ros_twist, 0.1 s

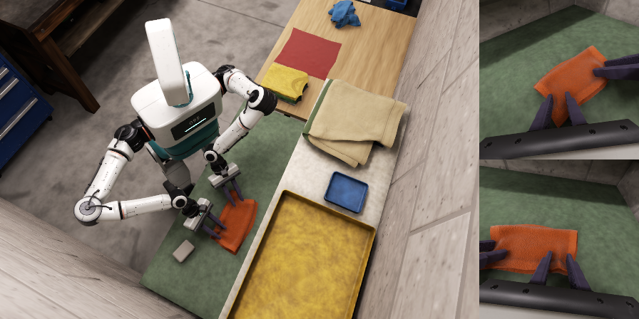R 503 -162 25, 60 25 -76, 39 -92 0, 36. L 441 -22 27, 65 -4 -76, -6 -100 0, 31. Base. Camera 779 -263 1298, -35 27 -90, 62 78 -1

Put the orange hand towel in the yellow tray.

right_twist: {linear: {x: 0.000, y: 0.016, z: 0.001}, angular: {x: 0.00, y: -0.05, z: 0.00}}
right_gripper: {position: 0.026}
left_twist: {linear: {x: -0.002, y: -0.021, z: 0.000}, angular: {x: 0.00, y: 0.00, z: 0.00}}
left_gripper: {position: 0.024}
cmd_vel: {linear: {x: 0.000, y: 0.000}, angular: {z: 0.00}}
